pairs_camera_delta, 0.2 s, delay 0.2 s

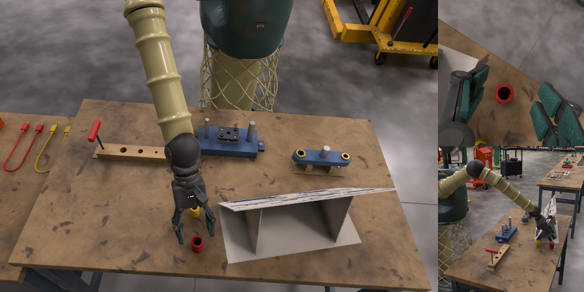R -64 226 795, 10 94 32, -96 18 -20, 69. Camera 1744, 6 -61 -79

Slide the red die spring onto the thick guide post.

position x=+9 y=+20 z=+3 rotation rx=-0.8 ry=+0.1 rz=-0.8
